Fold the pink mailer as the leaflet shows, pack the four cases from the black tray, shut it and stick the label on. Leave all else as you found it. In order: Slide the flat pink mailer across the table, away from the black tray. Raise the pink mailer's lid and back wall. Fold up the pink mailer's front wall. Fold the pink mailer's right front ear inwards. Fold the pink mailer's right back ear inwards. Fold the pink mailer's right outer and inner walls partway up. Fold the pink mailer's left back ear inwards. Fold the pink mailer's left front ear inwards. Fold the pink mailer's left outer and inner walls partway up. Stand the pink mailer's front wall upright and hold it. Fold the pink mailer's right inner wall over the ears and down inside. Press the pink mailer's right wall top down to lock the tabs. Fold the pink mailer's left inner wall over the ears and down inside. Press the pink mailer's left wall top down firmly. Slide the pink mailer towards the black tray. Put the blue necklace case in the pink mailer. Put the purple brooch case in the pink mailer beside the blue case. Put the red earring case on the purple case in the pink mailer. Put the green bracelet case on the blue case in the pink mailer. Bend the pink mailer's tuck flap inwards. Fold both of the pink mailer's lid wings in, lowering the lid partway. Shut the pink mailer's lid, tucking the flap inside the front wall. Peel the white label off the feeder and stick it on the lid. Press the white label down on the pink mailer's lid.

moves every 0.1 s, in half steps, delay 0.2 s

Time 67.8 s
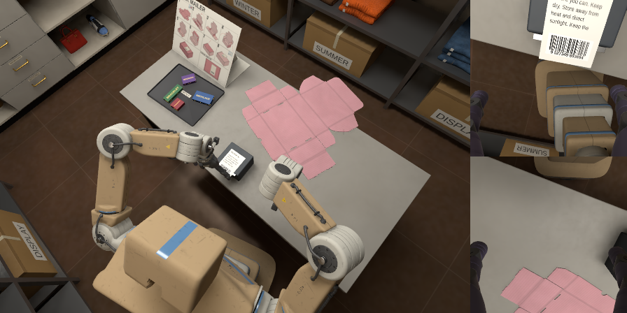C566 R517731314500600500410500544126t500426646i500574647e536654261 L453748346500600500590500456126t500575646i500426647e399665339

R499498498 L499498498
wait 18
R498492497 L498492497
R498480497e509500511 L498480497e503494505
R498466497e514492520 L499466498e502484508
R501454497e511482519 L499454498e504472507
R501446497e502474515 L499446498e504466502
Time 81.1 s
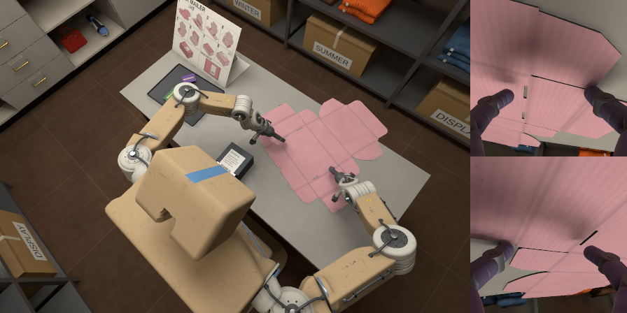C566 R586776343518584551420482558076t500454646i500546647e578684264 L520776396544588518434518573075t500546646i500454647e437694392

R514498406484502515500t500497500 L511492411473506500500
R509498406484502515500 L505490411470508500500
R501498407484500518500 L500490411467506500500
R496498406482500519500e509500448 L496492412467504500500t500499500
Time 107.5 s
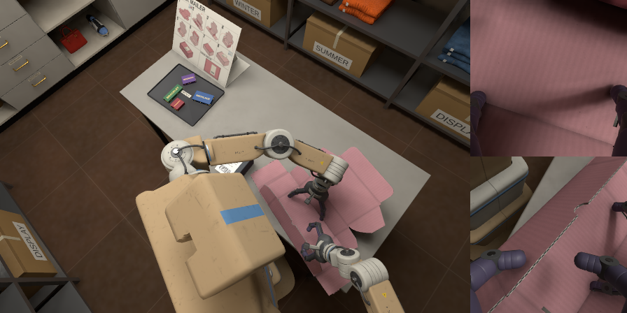C566 R538767281462584538532473591046t500470630i500532631e577692204 L544778315475593472424499565126t500575646i500424646e512689343

R490534423468492501500e501496507
R495516461t500499499 Li500507502
hold
R498498499
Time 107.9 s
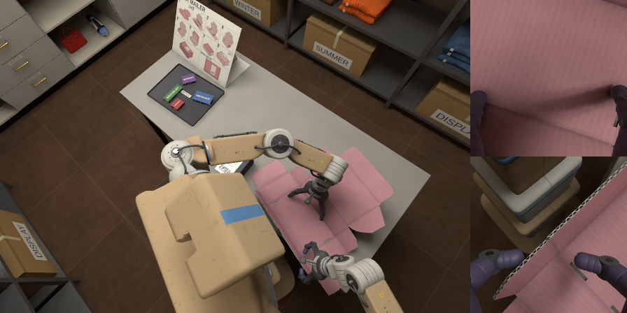C566 R534772262460591514527497596048t500468631i500532631e577690204 L544778315476593471424500565126t500575646i500425646e512689343

Li500507503
Lt500497502
Li500508503
R498500504 Li500508503
R497500505 Lt500497501
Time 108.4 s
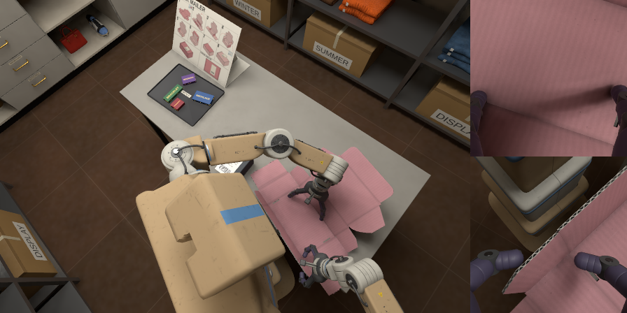C566 R534773260460591511526499597048t500468630i500532631e577690204 L544778315475593471424500565126t500575646i500425646e512689343

Lt500496501i500508503
hold
Li500509503
R501498498498500499500
R512508490491494495500
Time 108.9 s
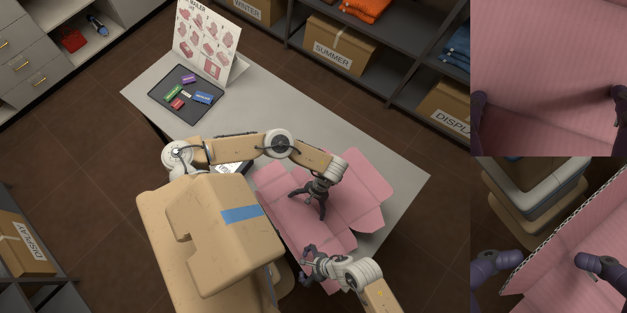C566 R534773261460591511526499597048t500468630i500532631e577690205 L544778315475593471424500565126t500575646i500425646e512689343

R525514486488488492500
R537498506496492495500 Li500510504
R544480527505500503500 Lt500495502
R541472543517506506500
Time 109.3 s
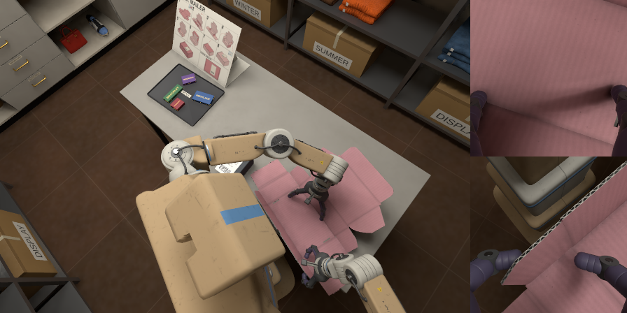C566 R538775259462592505522503598048t500468630i500532631e577690208 L544778315475593471424500565126t500575646i500425646e512689343

R532472550523508507500 Li500511504
R521478560526504507500
R508486567528502507500
R489492569530498507500t500501499 Li500511504
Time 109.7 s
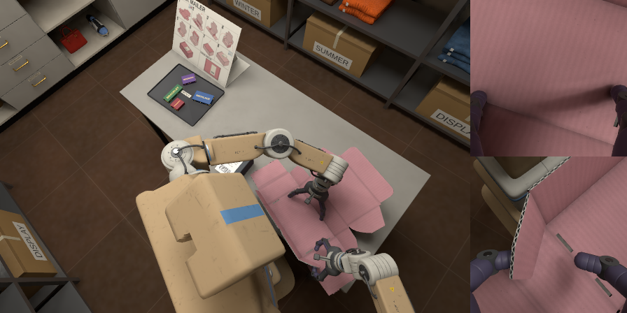C566 R546770267459590516524494597049t500467631i500532631e577688206 L544778315476593471424500565126t500575646i500425646e512689343

R476498564533496506500e496528500 Lt500494502
R464504553534496504500e494532490 Li500512504
R452508541532498503500
R446512526535496502500
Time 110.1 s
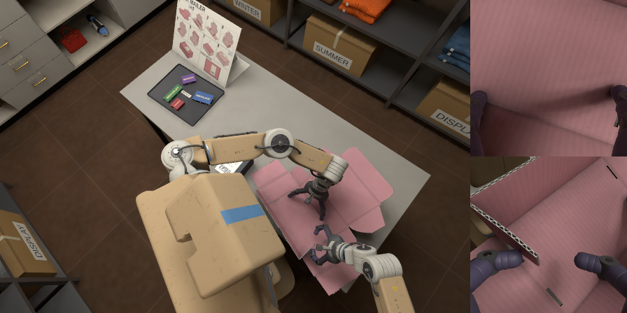C566 R545769282454582534524475594049t500467630i500532631e577692206 L544778315476593471424500565126t500575646i500425646e512689343

R455506513532494499500
R496476500521490486500
R544446493507484474500 Lt500493503
R557446489499480470500 L492514503500502500500i500513504
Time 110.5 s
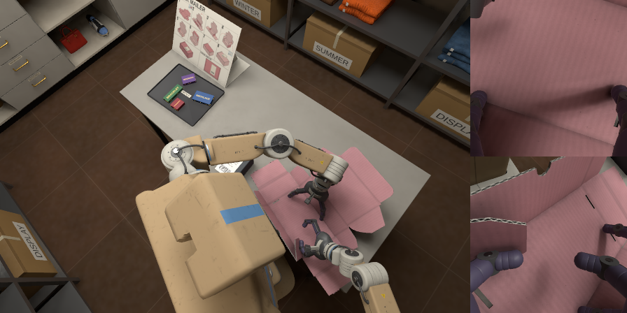C566 R535771288451571551521453586048t500468629i500532631e575701201 L544778315476593471424500565126t500575645i500425646e512689343

R551462488497478471500t500500501
R539482486498476474500
R526498484498474477500 Lt500492503
R524506483499472475500 Li500513505
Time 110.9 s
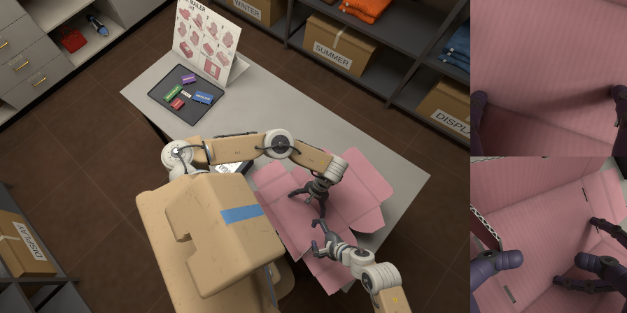C566 R546761286460579547498449586048t500468630i500532631e577690201 L545778315475593471424500565126t500576646i500425646e512689343

R523508482499470475500
R522508484498470477500e502476517 Li500514505
R523508482498472477500e501474512 Lt500492503
R523508482499472475500
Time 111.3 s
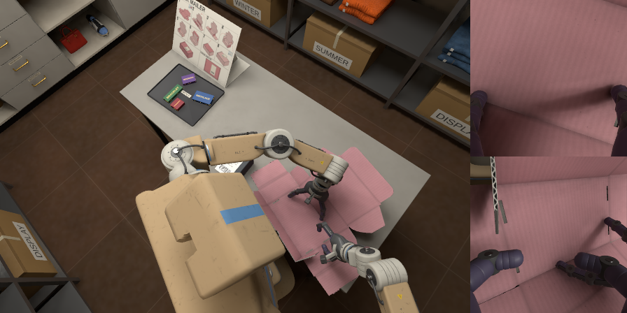C566 R552762282466586539472451583048t500468630i500532631e578685203 L545778315475593471424500565126t500575646i500425646e512689343

R522506484499472475500
R520508483499472475500 Lt500491503
R521508481498472477500
R523508482498472477500 Li500515505
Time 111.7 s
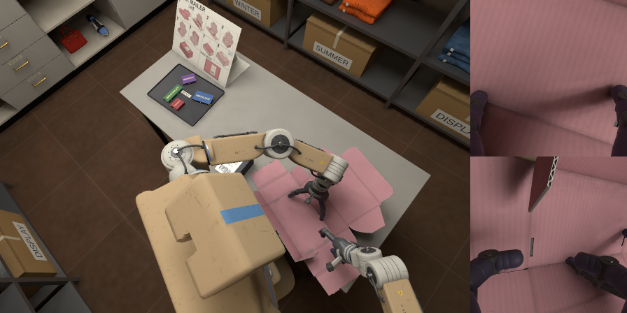C566 R558765278474591532447459574048t500468630i500532631e578680205 L545778315475593471424500565126t500575646i500425647e512689343

R522508484498472477500
R520506483499472475500 Li500515504
R521506481501472476500
R521508481500472478500
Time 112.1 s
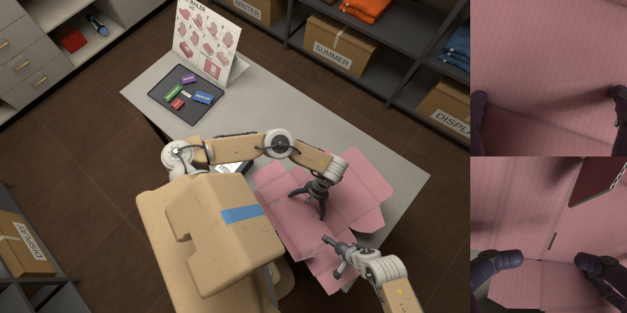C566 R563767274484595527426470560048t500468630i500532631e578678205 L545778315475593471424500565126t500575646i500425647e512689343

R523510482498472477500 Li500516505
R528512490498474477500 Li500516505
R537518499499478479500
R553530519499488488500
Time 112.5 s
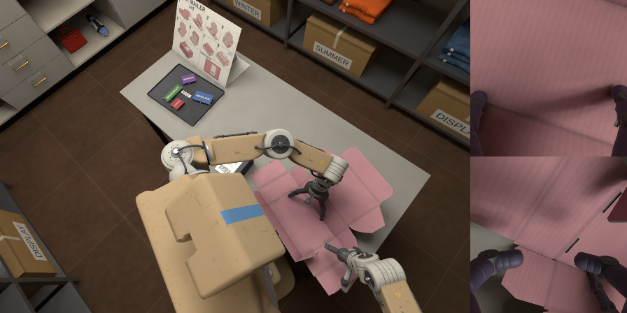C566 R569769269495597525411485542048t500468630i500532631e578677204 L545778315475593471424500565126t500575646i500425646e512689343

R563536535500496496500e499522538
R536526534e498514539 Li500517505
R501510530
R481502533 Lt500490503
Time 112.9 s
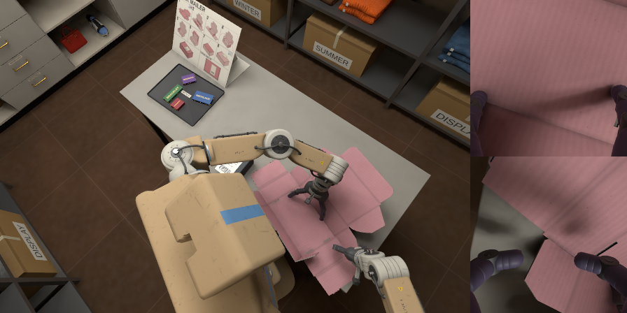C566 R580776273501597524406493532048t500468630i500532631e578680209 L545778315475593471424500565126t500575646i500425646e512689343

R475498536
R466480518505500503500
R454460497511498505500 Li500517506
R448454491518498509500 Li500518506
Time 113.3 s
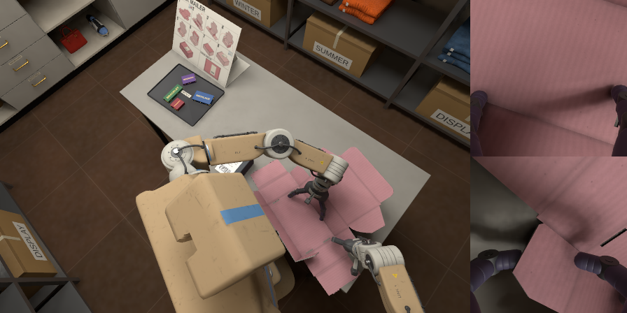C566 R579777280502597524406493533048t500468630i500532631e577681216 L545778315475593471424500565126t500576646i500425646e512689343

R444456500522498514500t500500499
R441464514523500516500 Lt500490504
R440472530525502517500
R444484543524504519500 Lt500489504
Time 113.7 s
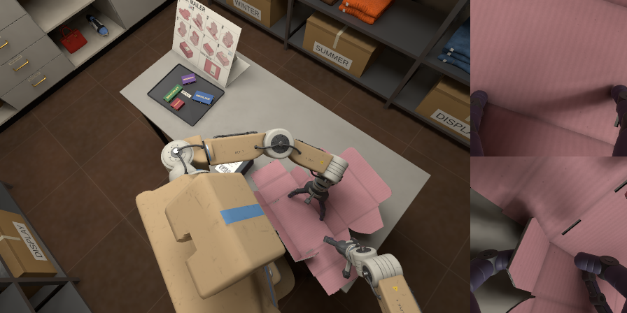C566 R568769279495593536406484530049t500467631i500532631e578680206 L545778315476593471424500565126t500576645i500425646e512689343

R454496550521506520500e499532497
R466506557520508522500t500502500e497538510
R480514557522508523500t500502500e495550506 Li500518506
R495520554522508523500e492556503
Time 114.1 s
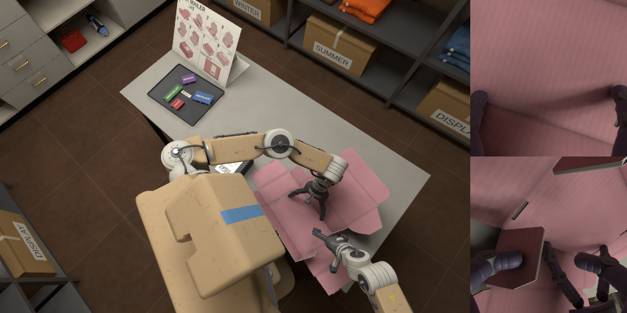C566 R557766288485584551410466529049t500466630i500532631e578685203 L545778315476593471424500565126t500575646i500425646e512689343

R503518542518510523500e492548503
R495496509502516521500e497514492 Li500519505
R485472477487520520500
R477462461478522520500t500499500
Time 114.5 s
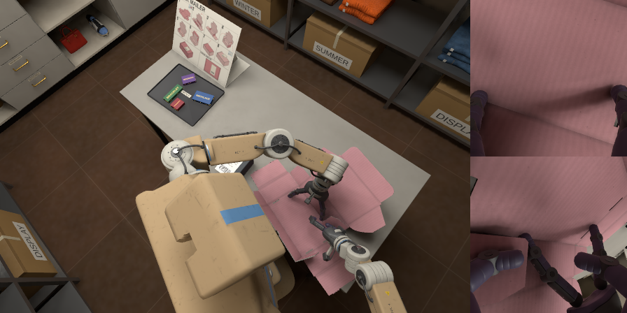C566 R555769300475573564420447528048t500468630i500532631e576695204 L545778315476593471424500565126t500575646i500425647e512689343

R479462458477522519500 Li500519505
R485466450475520514500
R495474439474516507500
R513488423472510497500
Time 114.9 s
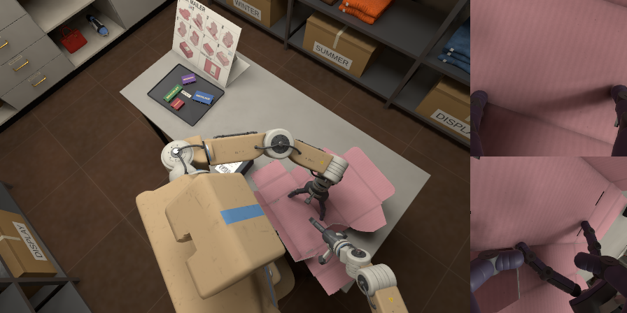C566 R551763292474576559435441547048t500468630i500532631e577690200 L545778315475593471424500565126t500575646i500425646e512689343

R526500410470506489500 Li500520506
R533510405469506486500e498462477 Lt500489504
R539516407469508486500
R548530416469512491500
